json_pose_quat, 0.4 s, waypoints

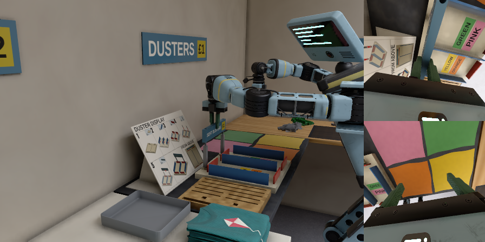R 546 -291 252, 0 1 -100, 0 -100 -1, 110. L 633 153 205, 0 -1 -100, -100 0 0, 15. Base. Camera 79 1514 551, 46 -86 -21, -88 -47 -1
{"right": {"position": [0.546, -0.291, 0.252], "rotation": [0.004, -1.000, 0.000, 0.002], "gripper": 0.110}, "left": {"position": [0.633, 0.153, 0.205], "rotation": [0.003, 0.709, -0.705, 0.003], "gripper": 0.015}, "base": [0.000, 0.000, 0.000]}

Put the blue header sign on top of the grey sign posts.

{"right": {"position": [0.545, -0.291, 0.252]}, "left": {"position": [0.633, 0.152, 0.193], "gripper": 0.000}}
